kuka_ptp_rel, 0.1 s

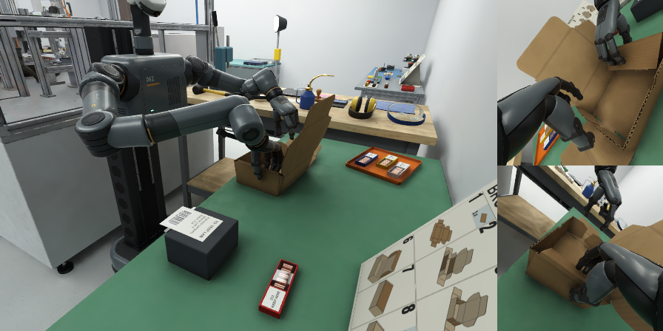R joints 56 52 -44 93 101 -68 -43, 605 -95 885, 3 10 -99, 10 99 10, 41, tips 17 20 123, 26 77 125, 6 79 124, -15 73 121. L joints 41 58 -40 125 40 -67 32, 591 119 941, 26 5 -96, -82 54 -19, 46, tips 17 -3 122, 27 -89 124, 6 -44 75, -13 -40 66. Torso joints 559. Base. Camera 911 -782 1275, -42 79 -44, 88 48 3

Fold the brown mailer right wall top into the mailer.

R: GRIP(26.2)
L: PTP_REL {A1 -0.14, A2 -2.05, A3 -0.60, A4 0.20, A5 -3.77, A6 -4.89, A7 7.37}
L: GRIP(47.7)
